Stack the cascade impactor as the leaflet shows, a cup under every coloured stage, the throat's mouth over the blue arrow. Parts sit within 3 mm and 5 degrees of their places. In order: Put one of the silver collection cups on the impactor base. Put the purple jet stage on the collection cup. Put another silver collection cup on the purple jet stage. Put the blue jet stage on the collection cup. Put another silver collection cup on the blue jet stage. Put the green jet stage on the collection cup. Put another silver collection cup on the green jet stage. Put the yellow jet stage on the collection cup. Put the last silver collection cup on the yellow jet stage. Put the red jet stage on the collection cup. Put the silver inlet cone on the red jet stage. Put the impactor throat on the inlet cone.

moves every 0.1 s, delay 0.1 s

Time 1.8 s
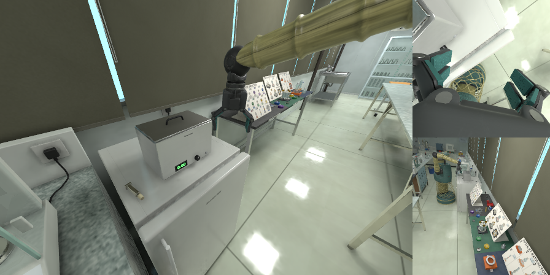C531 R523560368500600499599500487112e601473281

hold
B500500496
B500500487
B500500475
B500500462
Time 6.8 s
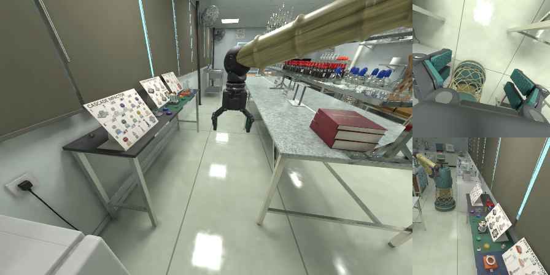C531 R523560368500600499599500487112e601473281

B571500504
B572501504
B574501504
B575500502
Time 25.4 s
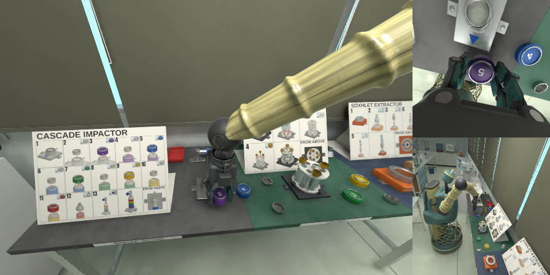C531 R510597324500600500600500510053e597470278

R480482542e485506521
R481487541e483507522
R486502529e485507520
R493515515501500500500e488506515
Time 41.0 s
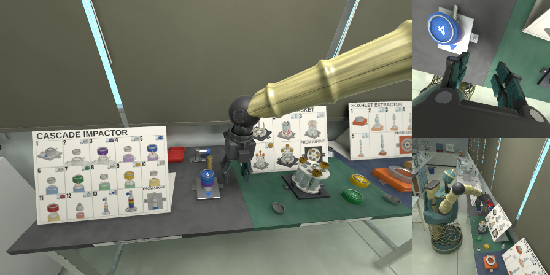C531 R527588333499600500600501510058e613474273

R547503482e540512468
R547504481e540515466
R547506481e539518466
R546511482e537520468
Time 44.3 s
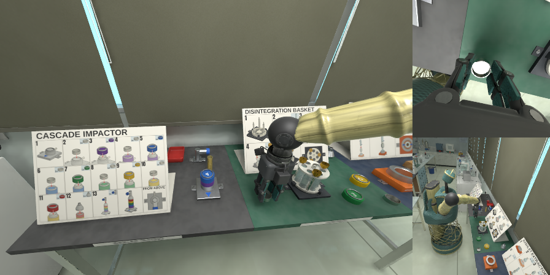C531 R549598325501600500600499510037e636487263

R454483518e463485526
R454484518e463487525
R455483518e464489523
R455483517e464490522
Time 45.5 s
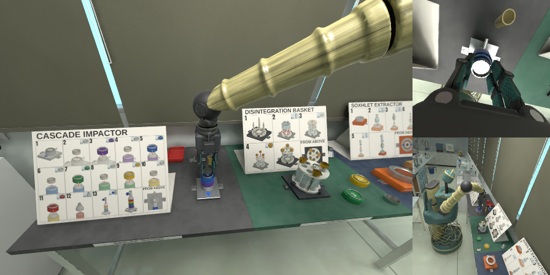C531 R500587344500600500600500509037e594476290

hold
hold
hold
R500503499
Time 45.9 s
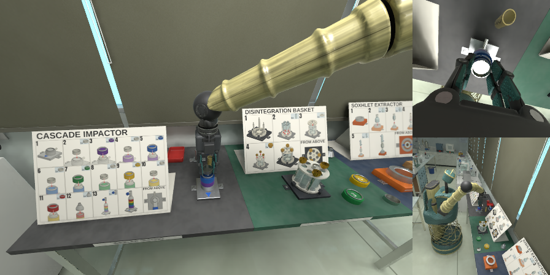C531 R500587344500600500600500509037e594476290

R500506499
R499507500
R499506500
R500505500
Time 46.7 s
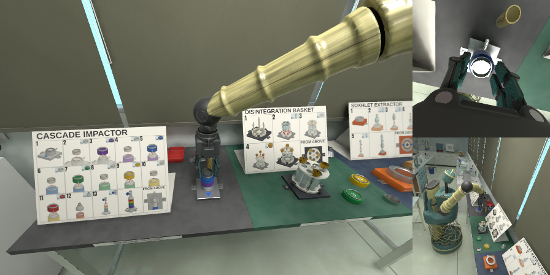C531 R500592344500600500600500510059e593477292

hold
hold
R506489498
R515479495500500500516
R531482490e533500478
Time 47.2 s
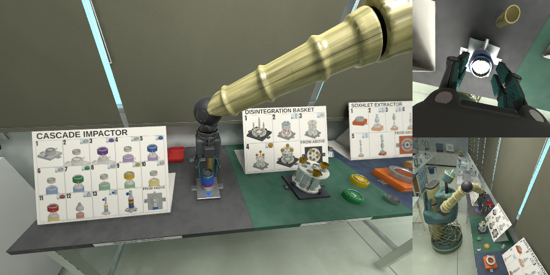C531 R501590343500600500600500509058e594476290

R545493486e544505475
R552501484e548507472
R552503483e547509470
R552504484e546512469
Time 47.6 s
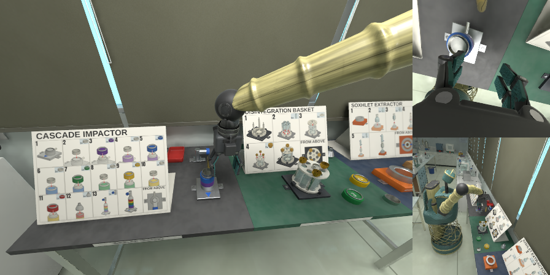C531 R518585338500600500600500509074e611477280

R553504484e545514468
R553504484e544516466
R552504483e543519464
R552504483e543522463
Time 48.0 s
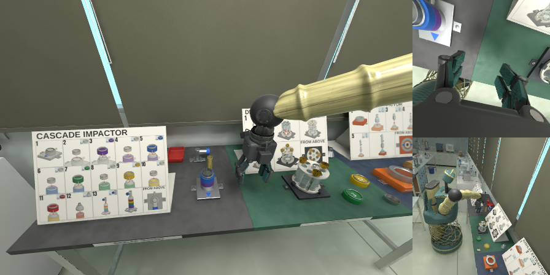C531 R541587331499600500600501510074e632484266

R553504484e542525462
R553504484e541529460
R553505483e540533459
R553505484e538537458
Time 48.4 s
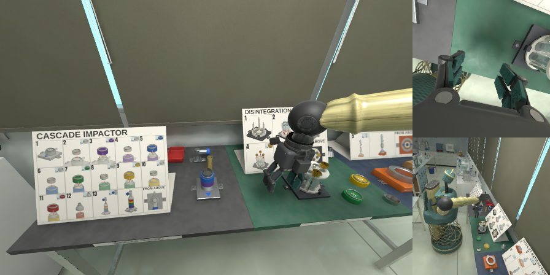C531 R564589324499600500600501510074e651496249

R552504484e536541459
R548504485e531542462
R544504486e528544467
R542504488e529556473
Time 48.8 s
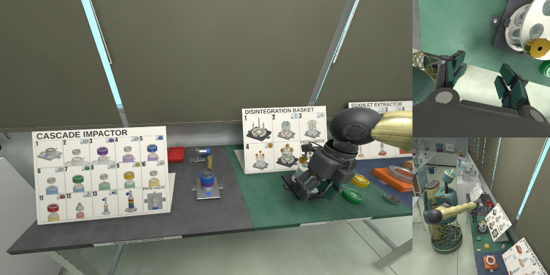C531 R588591317499600500600501510074e671520227

R542503490e529567479
R543504493e526572483
R546504498e521573487
R550504504e515568491
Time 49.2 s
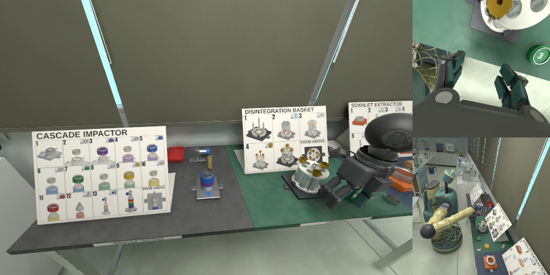C531 R604592313499600501599501510074e680543220

R551504514e508547497
R548504523e503520501
R542504531e500498507
R538505536
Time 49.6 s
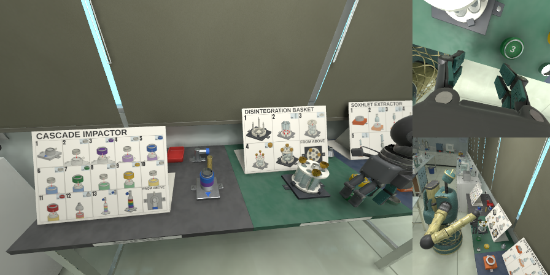C531 R625594319498600500599502510074e684564217

R529512531e499491512
R519518520e500502509
R510515509
hold
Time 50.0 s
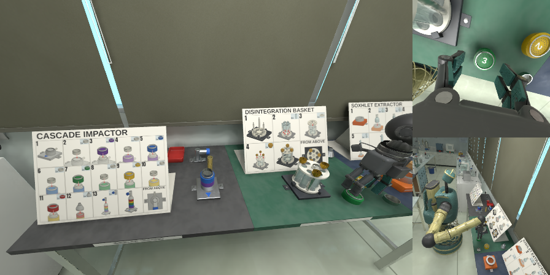C531 R638599331499600499599501510074e684562222

R499499501
hold
hold
hold
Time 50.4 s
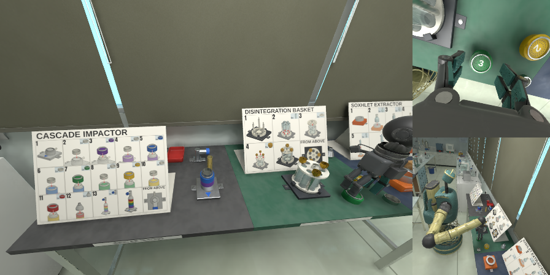C531 R638600332500600500600500510074e684562222

R500512500
R499523501
R499524501
R499517500
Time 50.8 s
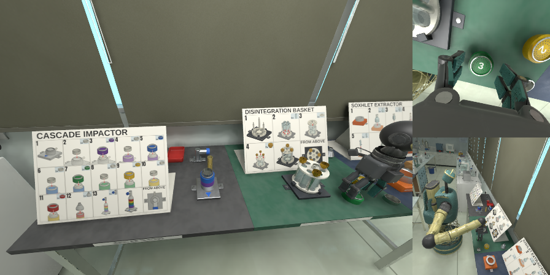C531 R638606332500600500600500510074e685564222

R499509500
hold
hold
R499499500500500500474
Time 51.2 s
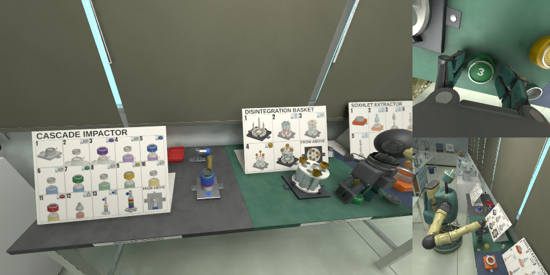C531 R638611332500600500600500510074e685565221

hold
hold
hold
hold
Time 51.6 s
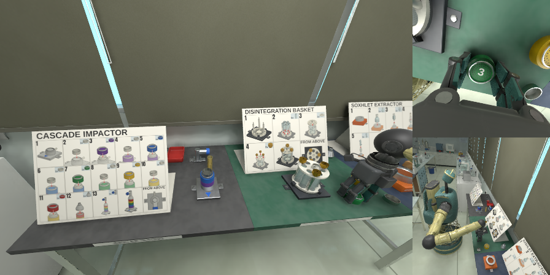C531 R638610332500600500600500510054e685565221

hold
R495488495500500500492
R489477489
R477476477
R465483468
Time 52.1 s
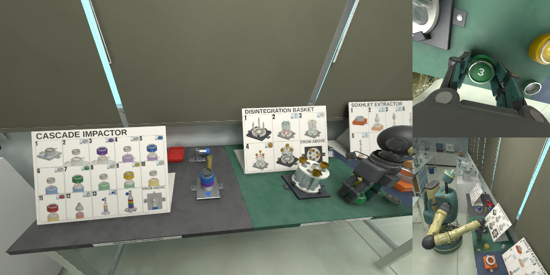C531 R636606330500600501600500510053e684565220

R458489466
R454490469
R450490479e499485510
R446489490
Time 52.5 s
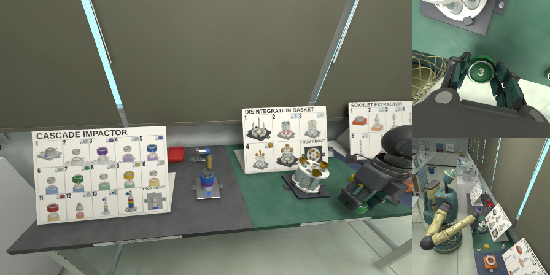C531 R620600316501600501600499510053e685567218

R444490501
R444489507
R445488512
R446488516e478446545
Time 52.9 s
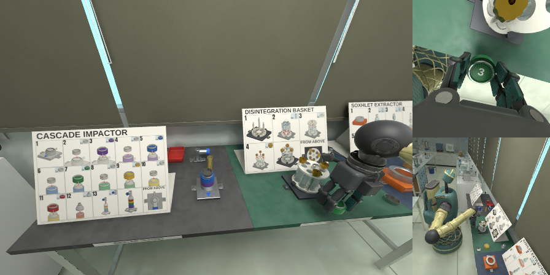C531 R597596315501600500600499510053e681548230

R446489517e474449546
R445489517e470451546
R445489517e467454545
R445489517e464459544
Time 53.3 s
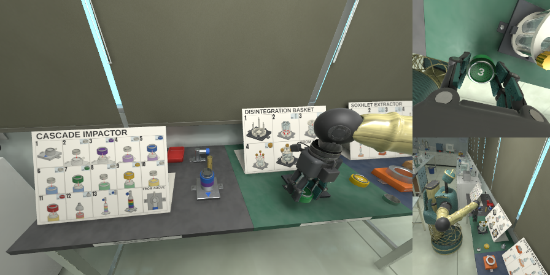C531 R574591321501600500600499510053e670525250

R446489517e462463542
R446489517e460466541
R446489517e458469540
R445489517e457472538
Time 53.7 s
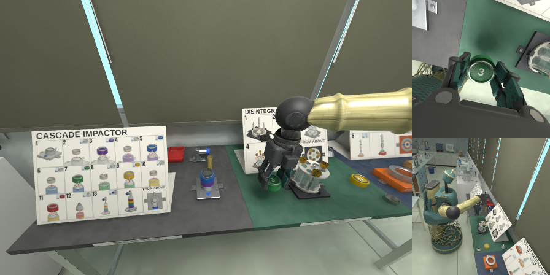C531 R551586328501600500600499510053e653507268

R446489517e452469532
R446490517
R445490517
R445491517e452483530
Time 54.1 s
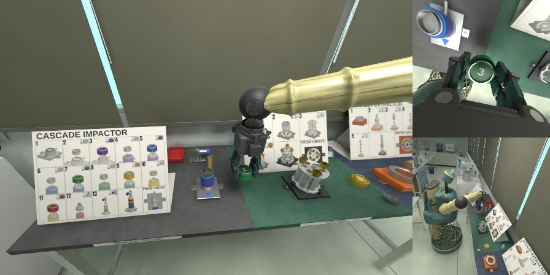C531 R529582335501600500600499510053e633494283

R445492517e453488530
R448497516e455492528
R462508512e466497523
R478518507e480502518
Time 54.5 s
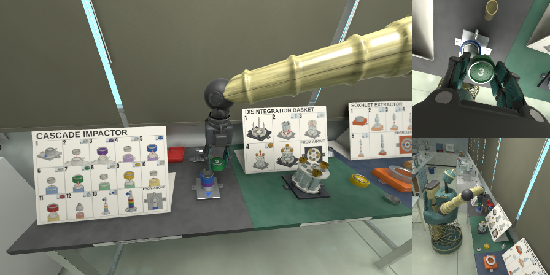C531 R506579342501600500600499510053e612488295

R491514504
hold
hold
hold
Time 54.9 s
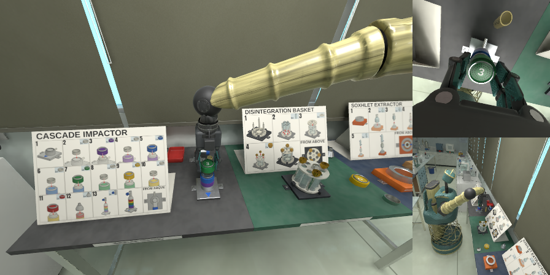C531 R500584344500600500600500510053e606489300

R499507500
R499513500
R499515500
R500513499
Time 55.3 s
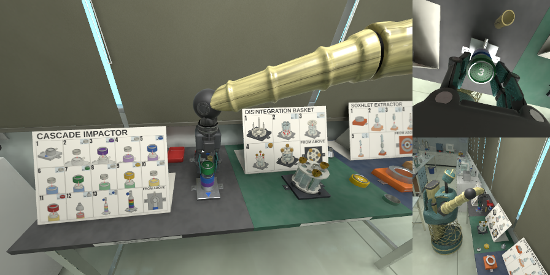C531 R500587344500600500600500510053e605489301

R500509499e500504504
R500506500e501504503
R500505500e500502502
R500504500500500500521e500501502
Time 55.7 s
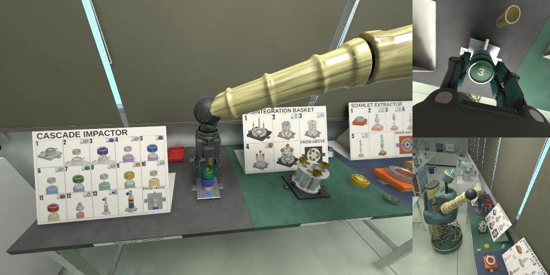C531 R500591344500600500600500510053e605490302

R500502500
hold
hold
hold
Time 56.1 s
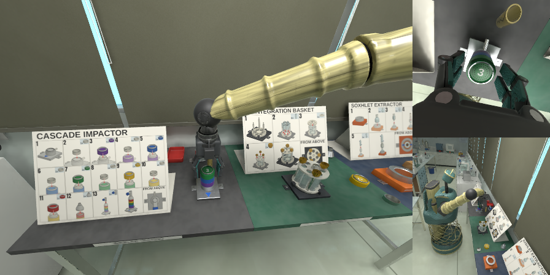C531 R500593344500600500600500510074e605491303

hold
R503486499
R508474496500500500484
R524474490e527497477
R540484484e541504472
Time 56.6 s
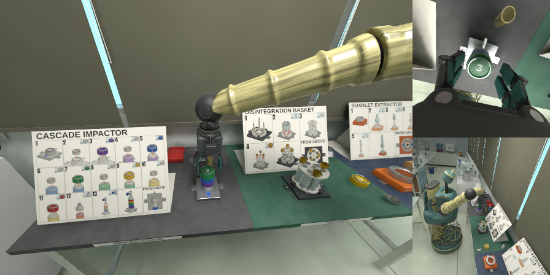C531 R502587343500600500600500510074e607489299

R549493481e548508468
R551498479e547510467
R550501480e546513466
R551503481e546517465
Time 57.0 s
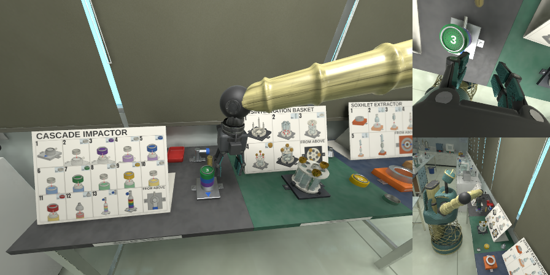C531 R521582336499600500600501510058e626492286

R551503480e545520464
R550503480e544522462
R550503480e542526460
R551503480e541530458
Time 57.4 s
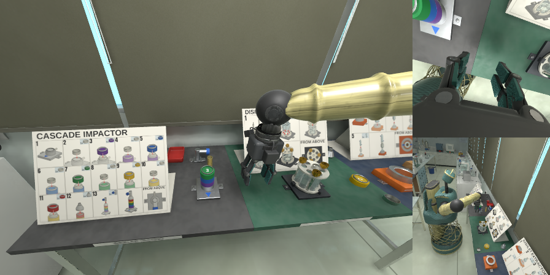C531 R543584327499600500600501510058e647501270

R551503480e540533457
R551503480e538537457
R552503483e535541457
R553503486e532545458
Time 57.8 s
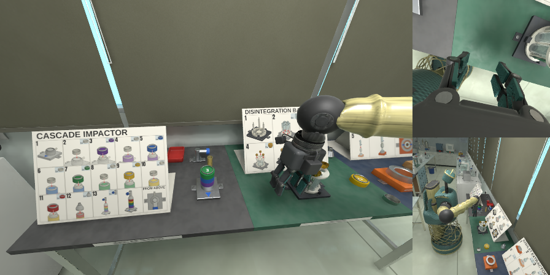C531 R565585319499600500600501510058e665516251

R553503490e528547461
R553504494e523548466
R554504498
R555503502
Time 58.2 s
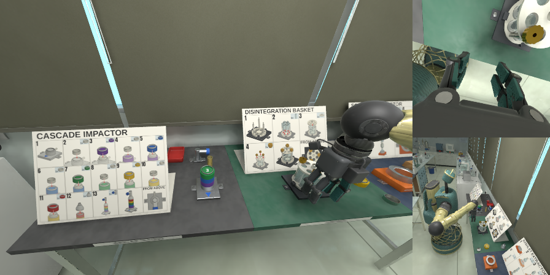C531 R588586314499600500599501510058e678537234

R554503506
R553503509
R554503510500501498500
R554503511
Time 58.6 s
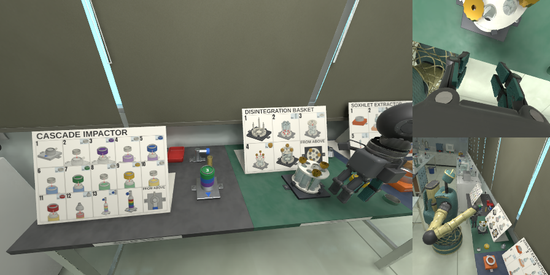C531 R611587317499600500599501510058e683555223

R554503511
R553503511
R553502510
R554502510
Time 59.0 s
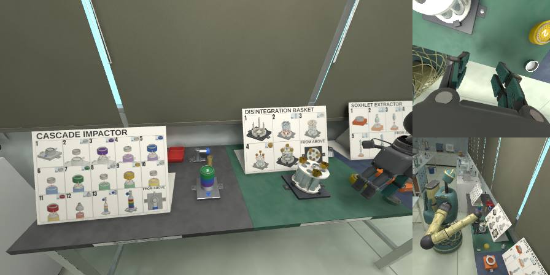C531 R637589322499600500600501509058e685568216

R554503510
R553505511
R552510510
R549515509
